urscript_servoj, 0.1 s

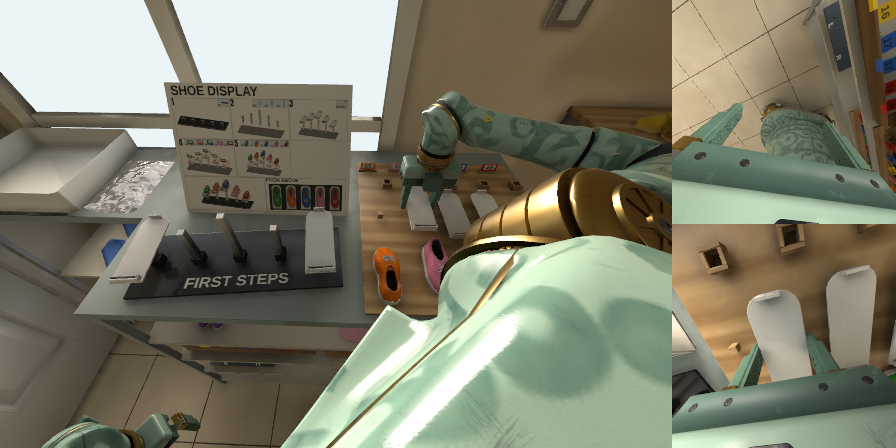R joints 123 116 -117 123 -137 108 26, 276 -517 875, 1 -1 -100, -78 -63 0, 57. L joints 7 -3 -11 106 42 -129 56, 376 166 661, 0 0 -100, 0 -100 0, 110. Torso joints 268. Base. Head -50 49. Camera 145 -60 1299, 42 -50 -76, -76 -65 0
servoj([2.1393, 2.0274, -2.0379, 2.1476, -2.3871, 1.8853, 0.4513]) # right
rq_move(123) # right
servoj([0.1182, -0.0566, -0.1935, 1.8463, 0.7376, -2.2485, 0.9818]) # left
rq_move(0) # left
set_torso([0.268])
set_base([0.000, 0.000, 0.0000])
set_head([-0.8660, 0.8575])

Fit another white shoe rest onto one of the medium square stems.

servoj([2.1604, 1.9763, -1.9787, 2.2325, -2.3800, 2.0032, 0.5050]) # right
rq_move(145) # right
servoj([0.1189, -0.0593, -0.1917, 1.8500, 0.7391, -2.2551, 0.9831]) # left
set_torso([0.267])
set_base([0.000, 0.000, 0.0004])
